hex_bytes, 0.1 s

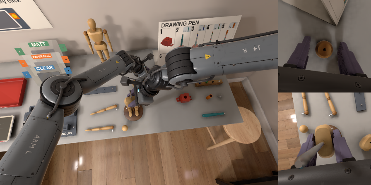R -32 543 176, -48 87 -5, -12 0 99, 34. L 61 729 405, 49 85 20, 37 0 -93, 54. Base. Camera 1530, 0 93 36, 100 0 0

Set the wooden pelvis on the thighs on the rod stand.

8008008008008008007CB800800800800800800DAA800800800
